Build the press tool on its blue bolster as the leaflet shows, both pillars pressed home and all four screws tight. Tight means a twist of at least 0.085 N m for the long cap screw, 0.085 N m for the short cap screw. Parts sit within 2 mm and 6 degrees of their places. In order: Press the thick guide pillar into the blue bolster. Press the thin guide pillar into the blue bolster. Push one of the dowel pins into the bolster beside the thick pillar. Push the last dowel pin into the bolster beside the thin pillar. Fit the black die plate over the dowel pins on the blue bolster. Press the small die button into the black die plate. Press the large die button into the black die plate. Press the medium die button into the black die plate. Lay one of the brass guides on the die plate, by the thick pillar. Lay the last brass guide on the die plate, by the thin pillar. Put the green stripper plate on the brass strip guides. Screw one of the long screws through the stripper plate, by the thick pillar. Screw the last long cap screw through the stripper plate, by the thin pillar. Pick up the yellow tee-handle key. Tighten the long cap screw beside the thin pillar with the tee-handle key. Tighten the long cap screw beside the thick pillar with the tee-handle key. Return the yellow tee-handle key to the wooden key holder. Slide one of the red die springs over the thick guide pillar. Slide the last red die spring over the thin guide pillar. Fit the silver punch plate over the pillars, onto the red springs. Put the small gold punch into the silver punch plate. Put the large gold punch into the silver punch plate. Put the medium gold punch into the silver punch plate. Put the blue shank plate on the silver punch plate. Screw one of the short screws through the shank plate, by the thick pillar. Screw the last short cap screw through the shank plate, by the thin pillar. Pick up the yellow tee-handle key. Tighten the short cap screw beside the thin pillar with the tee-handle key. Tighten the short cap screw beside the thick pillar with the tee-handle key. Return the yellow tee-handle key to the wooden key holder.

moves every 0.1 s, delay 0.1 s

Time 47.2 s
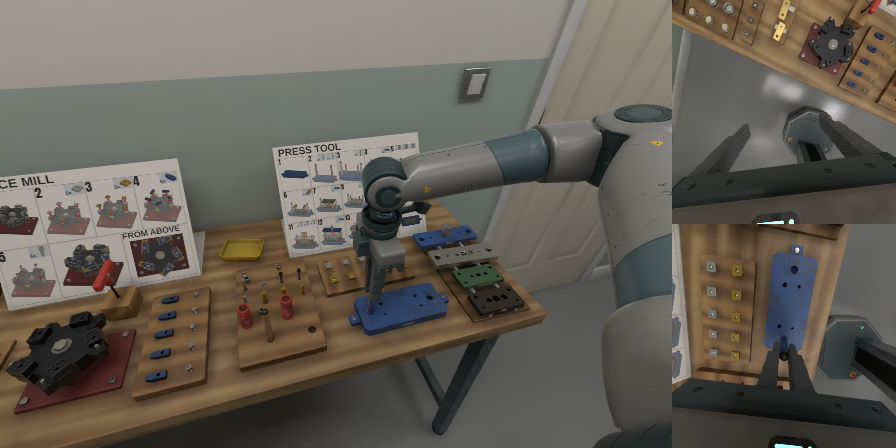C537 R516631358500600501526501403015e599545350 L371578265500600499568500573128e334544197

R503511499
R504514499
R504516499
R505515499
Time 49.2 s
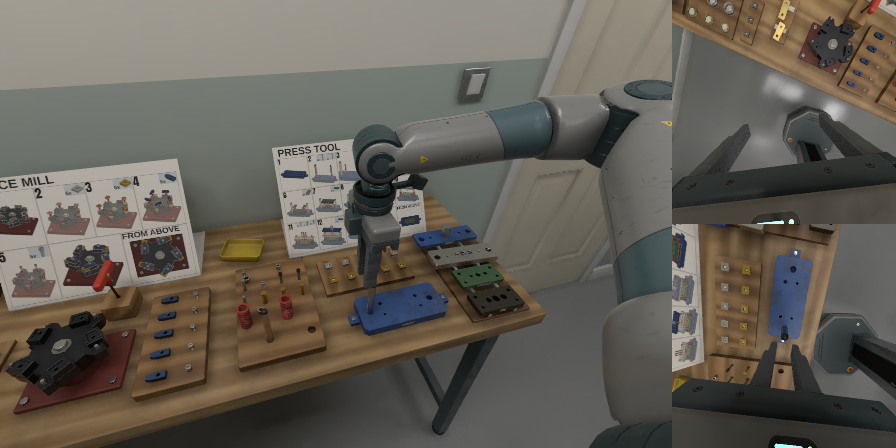C537 R507616355500600501526501404026e588535353 L371578265500600499568500573128e333544197

R437496479e434492518
R437498478e432493514
R438498478e431494510
R439499479e434498507
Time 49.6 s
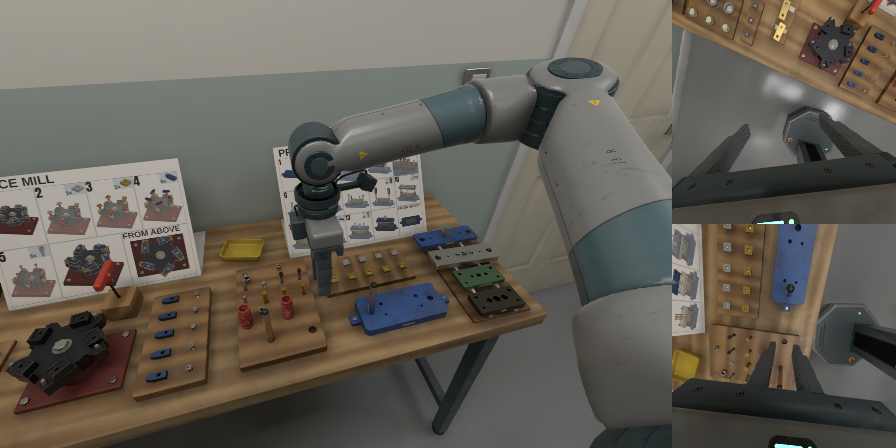C537 R484614347501600500526500404030e564531358 L371578265500600499568500573128e334544197

R448502482500499501500e444502504
R460506486e457505502
R475508491e472506501
R486508494e481505500
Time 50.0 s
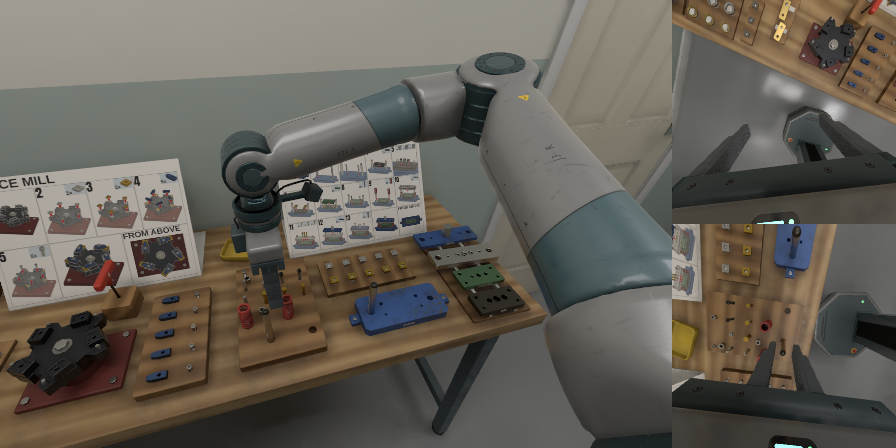C537 R466616341501600500527500404030e547532359 L371578265500600499568500573128e334544197

R494505497
hold
hold
hold
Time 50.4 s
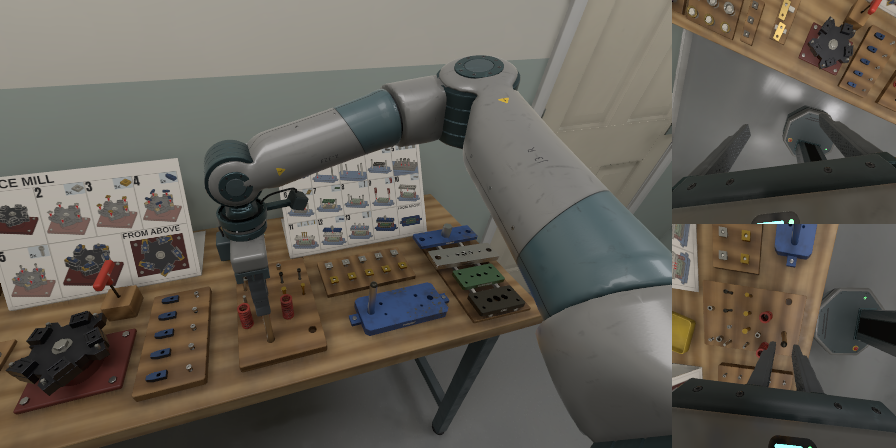C537 R463617340500600500527500404030e544532359 L371578265500600499568500573128e334544197

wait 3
R502506499
R502513500
R502520500
R502523500499500500500
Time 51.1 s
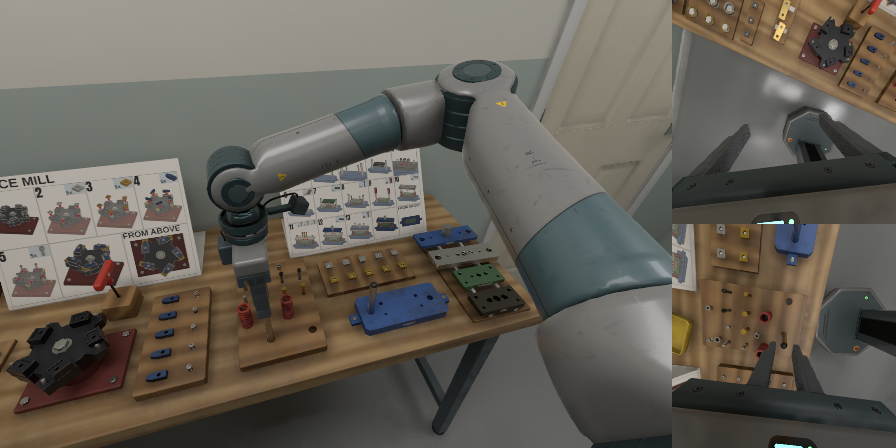C537 R463621341500600500527500404030e544535360 L371578265500600499568500573128e334544197

R501525499
R501524499
R501518499
R501511499
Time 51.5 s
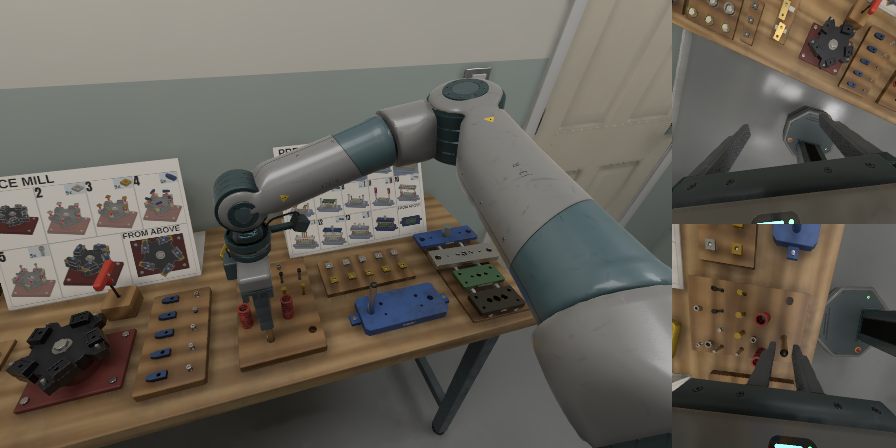C537 R463630340500600499527499404030e543541360 L371578265500600499568500573128e334544197

hold
hold
hold
R502499500500500500470
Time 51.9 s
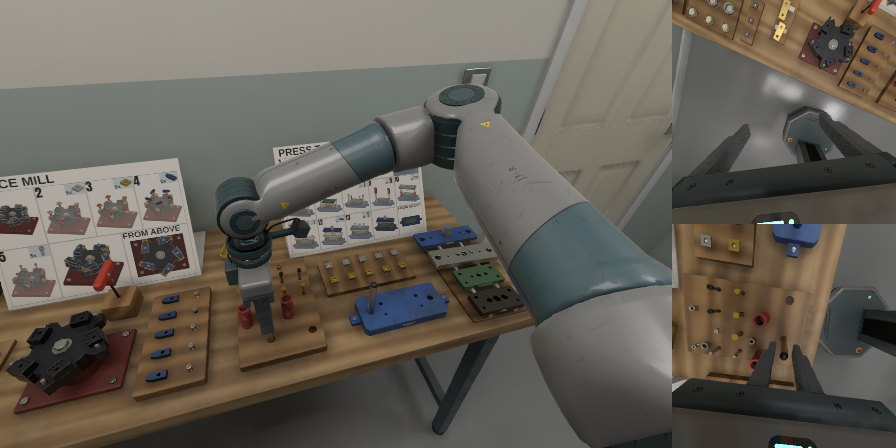C537 R463631340500600500527500404030e543542361 L371578265500600499568500573128e334544197

hold
hold
hold
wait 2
R501486499
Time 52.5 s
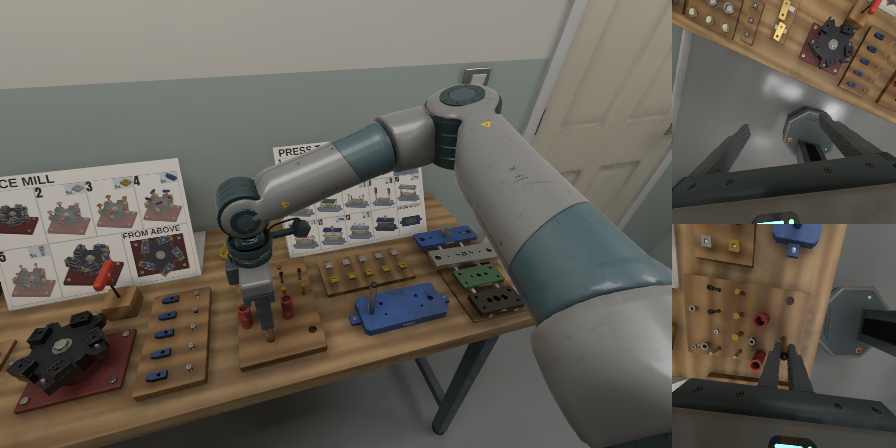C537 R463631341500600499527500404013e543542361 L371578265500600499568500573128e334544197

R504472500
R516461504e517474496
R532459508e535475496
R545461513e549479495
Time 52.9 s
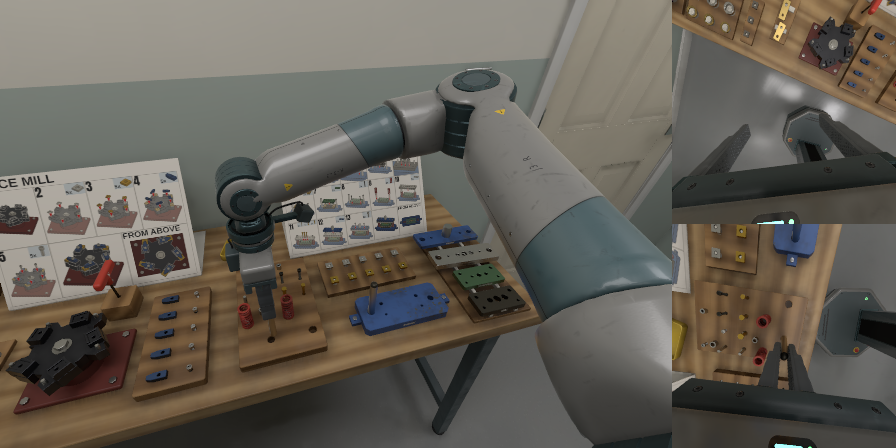C537 R468620342500600500527500404013e550534360 L371578265501600499568500573128e335544197

R553466515e556485493
R556470516
R557471516
R556472516
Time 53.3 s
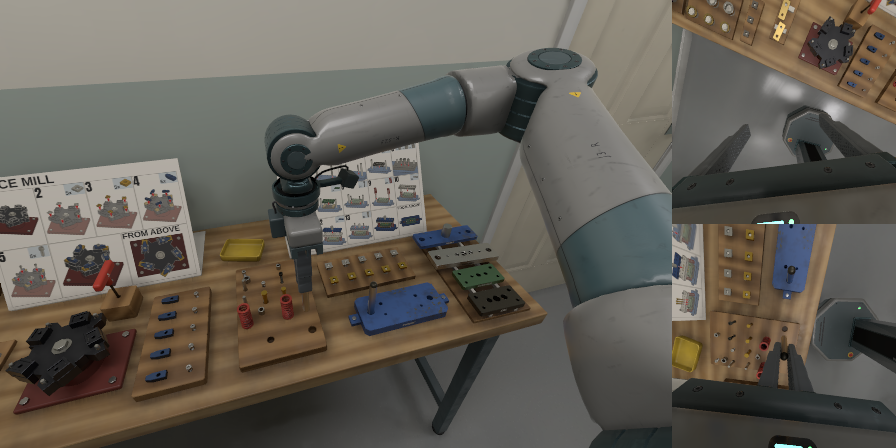C537 R487608348499600500527500404013e571529356 L371578265500600499568500573128e334544197

R557472516
R557473516e555496480
R558475517e554498478
R559484517e553505477
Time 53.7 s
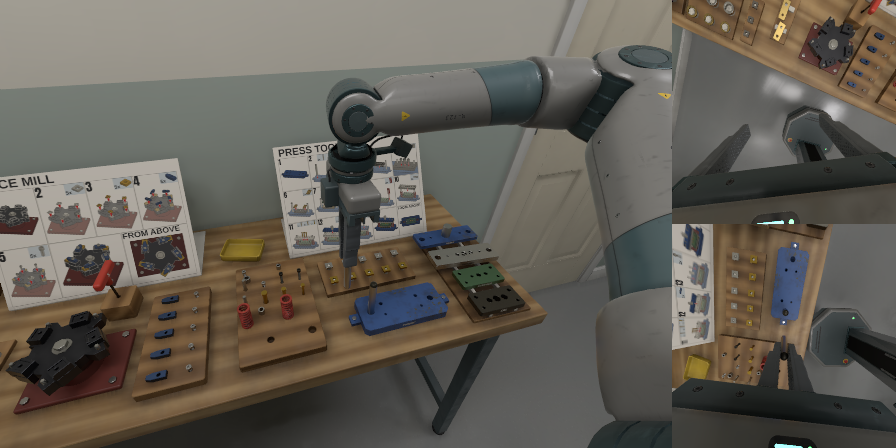C537 R507599354499600500527500404013e593528349 L371578265501600499568500573128e334544197

R560495517e550513477
R558512517e548519477
R554526516
R552535515
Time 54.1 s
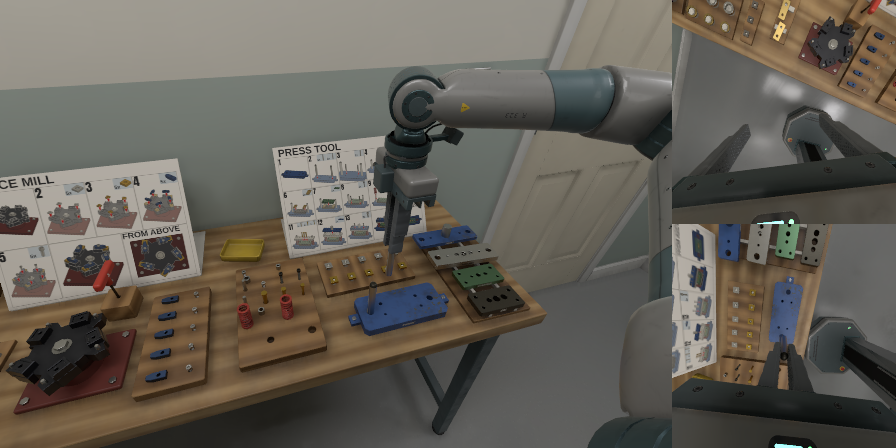C537 R528602360500600499527499404013e611535340 L371578265500600499568500573128e334544197

R550537514
R548538513
R544538512
R535535509
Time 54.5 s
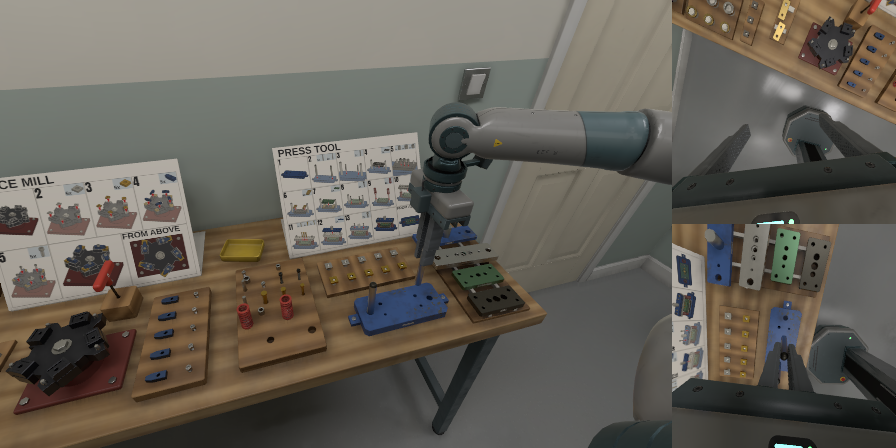C537 R545616366500600499527499404013e623545332 L371578265500600499568500573128e334544197

R524529507
R513522503
R505515501
R501508499501500500500
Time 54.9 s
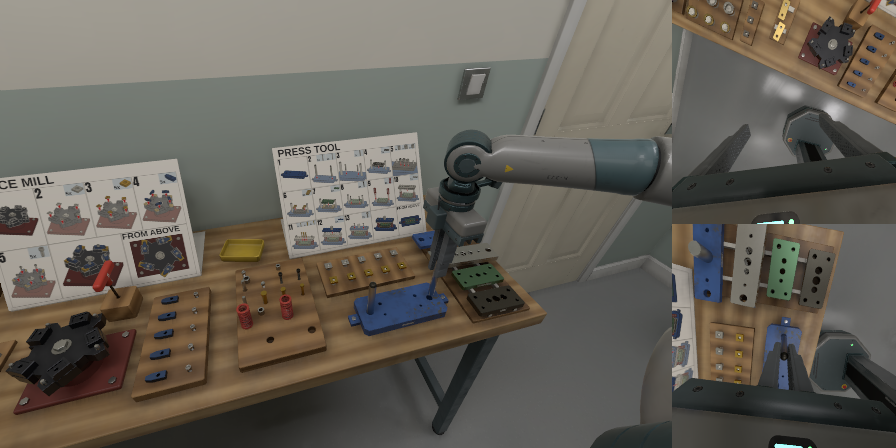C537 R552626368500600499527499404013e627549329 L371578265500600499568500573128e334544197

hold
hold
hold
hold
hold
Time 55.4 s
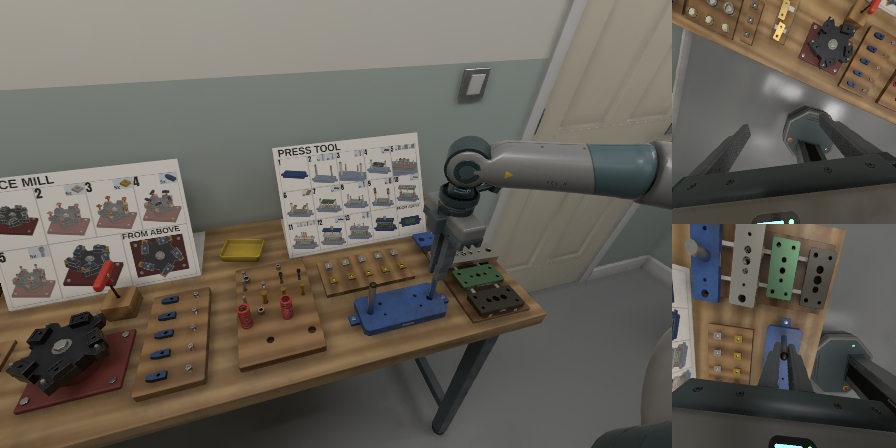C537 R552626368500600500527500404013e627550329 L371578265500600499568500573128e334544197

hold
R499499499
hold
hold
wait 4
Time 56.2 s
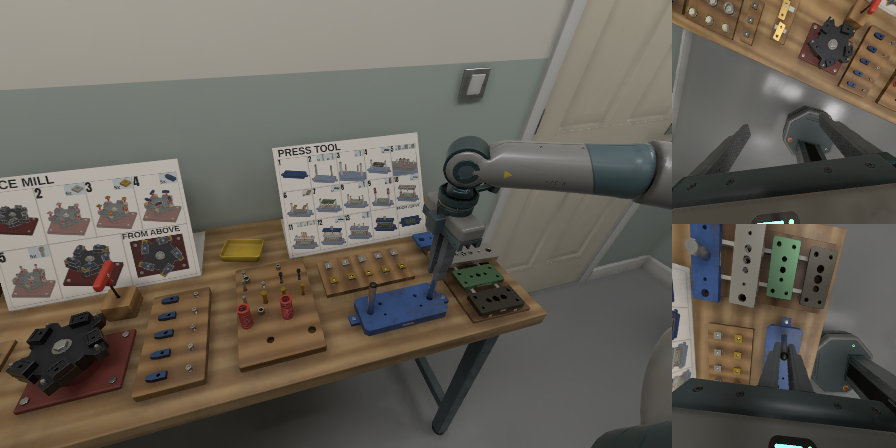C537 R551626368500600500527500404013e627550329 L371578265500600499568500573128e334544197

hold
R501501499
R501503499
R501505499e499498501
R500505499
R500505500
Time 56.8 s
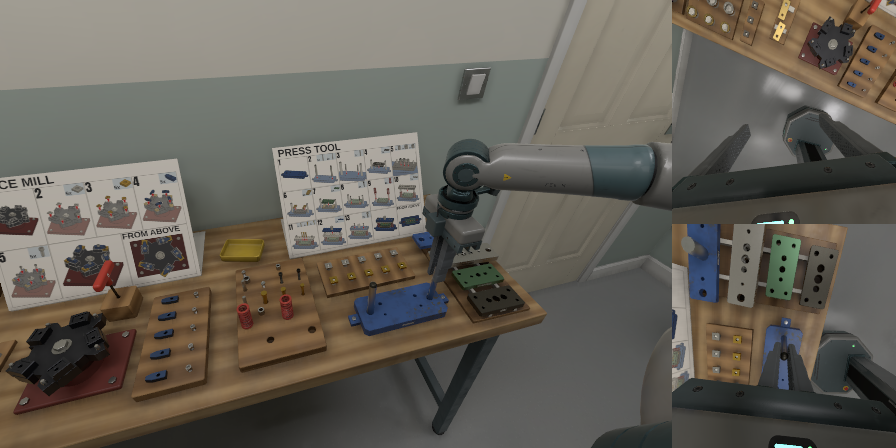C537 R551628368500600500527500404013e627549329 L371578265500600499568500573128e334544197

R501505499
R501505499
R501504499
R500502499
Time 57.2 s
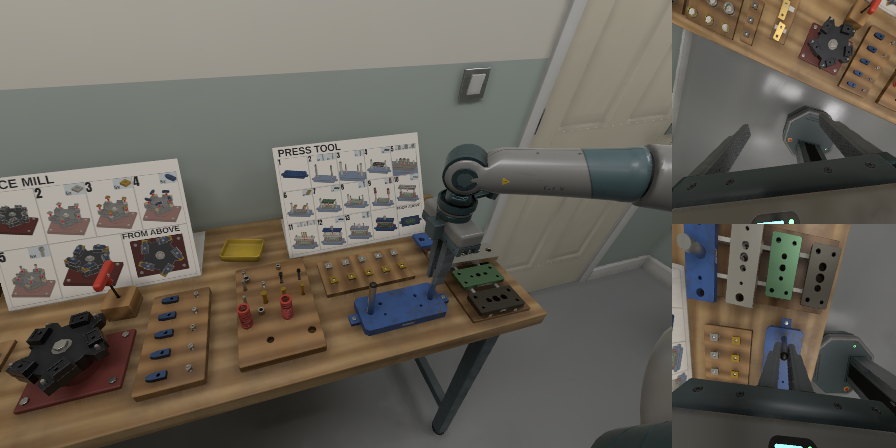C537 R551630368500600500527500404013e627550329 L371578265500600499568500573128e334544197

hold
hold
hold
R501500499
R501501499
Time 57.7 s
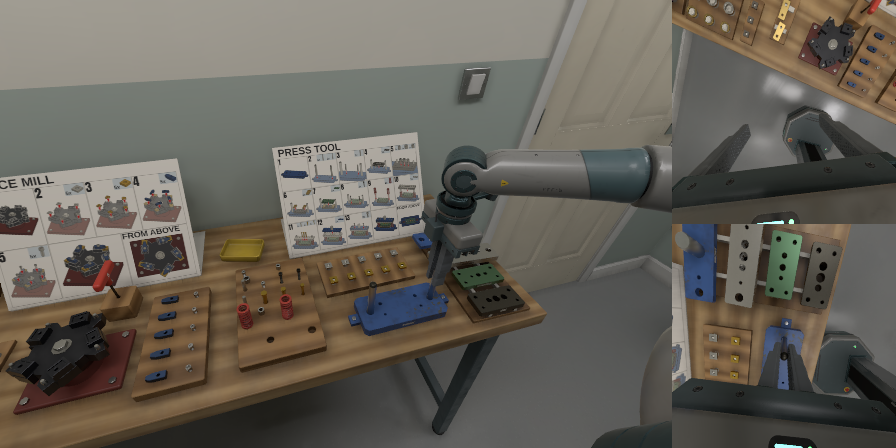C537 R551631368500600500527500404013e627550329 L371578265500600499568500573128e334544197

R501503499
R501505499
R502507498
R502510498
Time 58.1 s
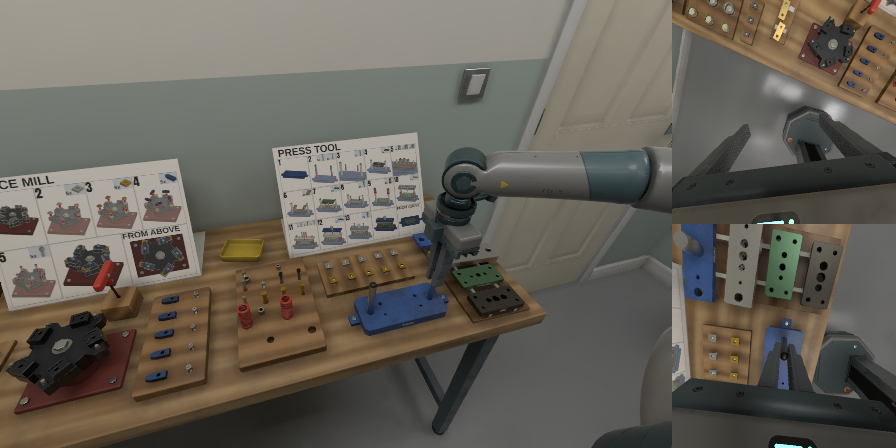C537 R551632368500600500527500404013e627551330 L371578265500600500568500573128e334544197

R503512498
R504514498
hold
R504514498
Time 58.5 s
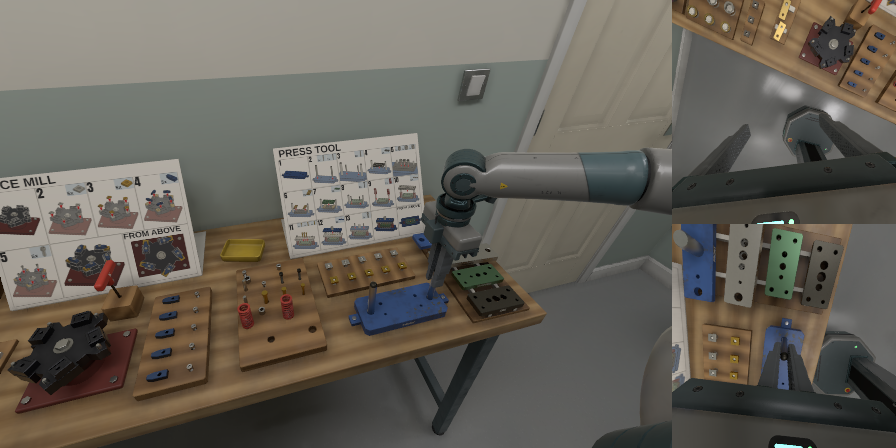C537 R552632368500600501527501404014e627551330 L371578266500600500568500573128e334544198

hold
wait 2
R502506499
R501501499500500500511
R501499499
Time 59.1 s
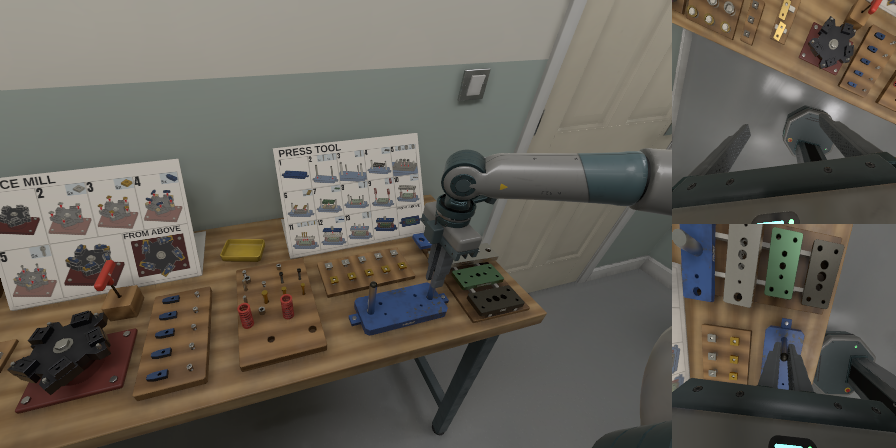C537 R552632368500600500527500404018e627551330 L371578266500600499568500573128e334544198

R500495500500500500500
R500486499
R500477499
R500467499
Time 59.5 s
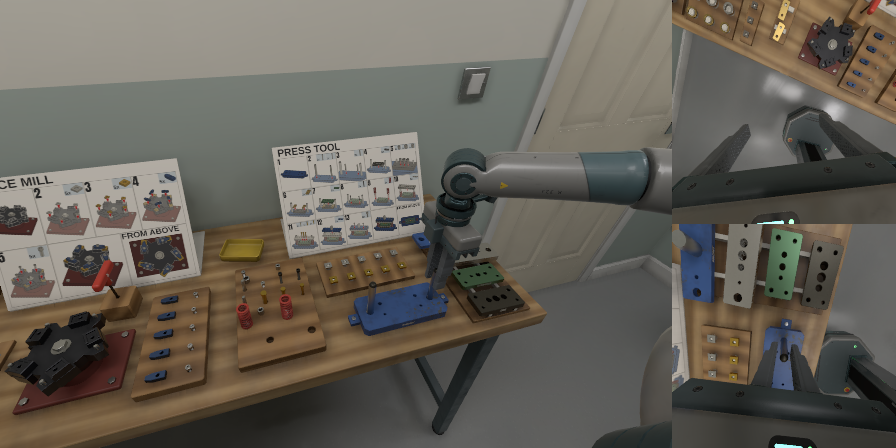C537 R552630368500600500527500404024e627550329 L371578265500600499568500573128e334544197

R497462499
R480465498e484482513
R460473497
R444484496
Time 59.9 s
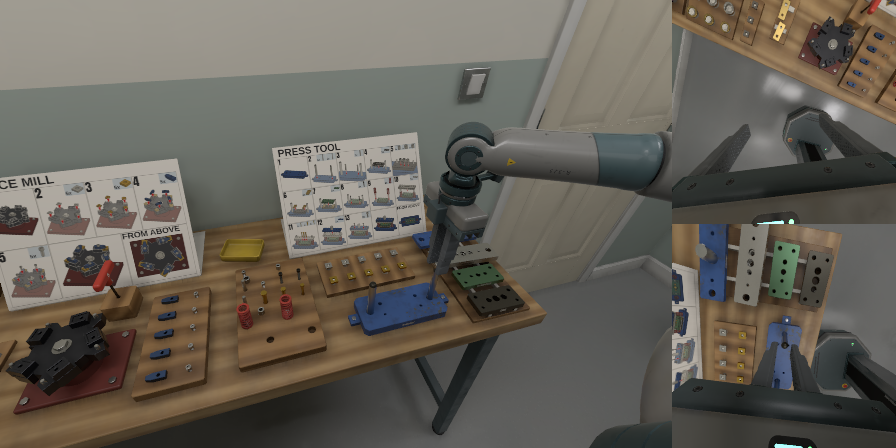C537 R547618368500600500527500404024e622545333 L371578265500600499568500573128e333544197

R438492496500500500497
R436497495e446486536
R436499495e445487533
R437500495e443489530
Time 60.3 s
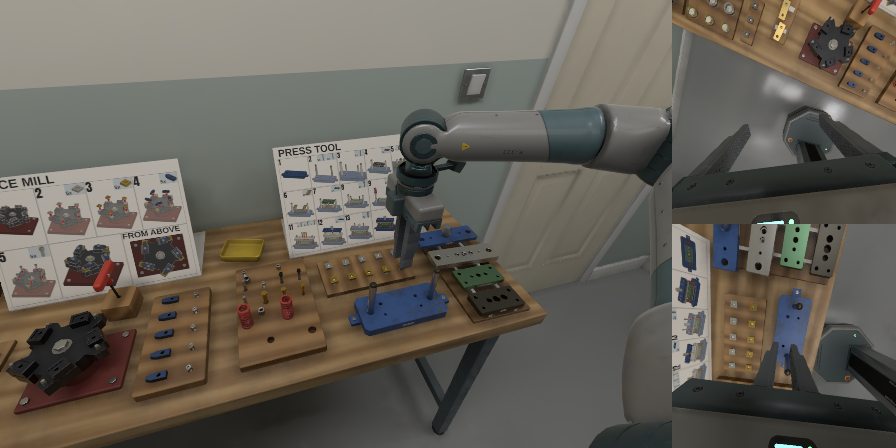C537 R525615366501600500527500404021e604539345 L371578265500600499568500573128e334544197

R437501495e440493528
R437504495e440496525
R437507496e439498522
R438510496e437502519
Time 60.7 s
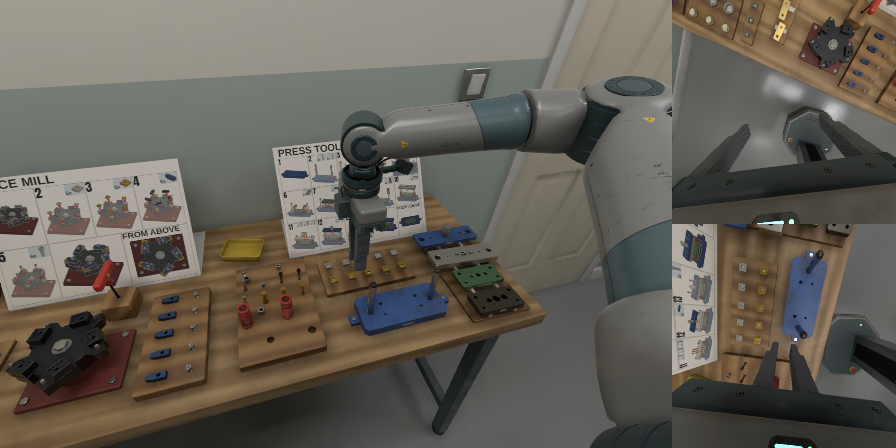C537 R502616365501600500527500404021e583537355 L371578265500600499568500573128e334544197

R438510496e437502515
R438510495
R438510495
R438510495
